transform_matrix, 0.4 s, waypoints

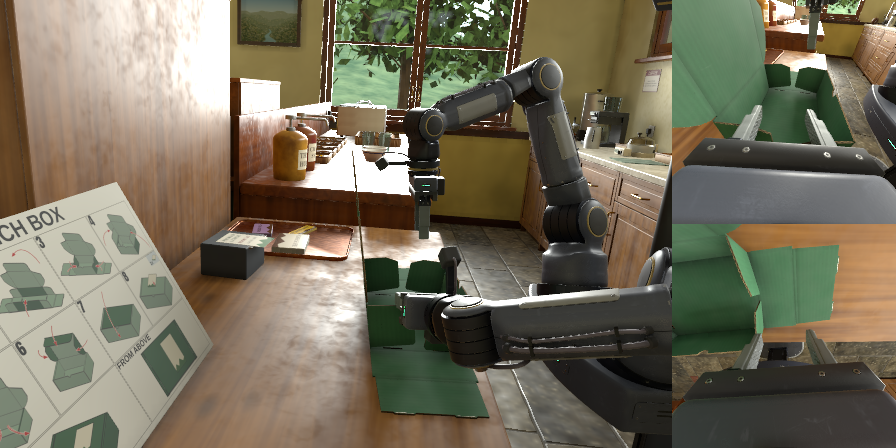R 430 -109 135, -7 1 -100, -1 -100 -1, 62. L 465 164 85, 14 -96 -24, -99 -13 -4, 62. Base. Camera 604 945 419, 1 -97 -26, -100 -3 5
right matrix: 0.997 -0.006 -0.073 0.430 -0.006 -1.000 0.008 -0.109 -0.074 -0.008 -0.997 0.135; gripper: 0.062
left matrix: -0.006 -0.991 0.137 0.465 -0.241 -0.132 -0.962 0.164 0.971 -0.039 -0.237 0.085; gripper: 0.062
base: 0.000 0.000 0.000

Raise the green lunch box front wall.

right matrix: 1.000 -0.005 -0.006 0.457 -0.004 -0.998 0.067 -0.185 -0.007 -0.067 -0.998 0.094
left matrix: -0.004 -0.991 0.136 0.464 -0.237 -0.131 -0.963 0.163 0.972 -0.036 -0.234 0.071; gripper: 0.041
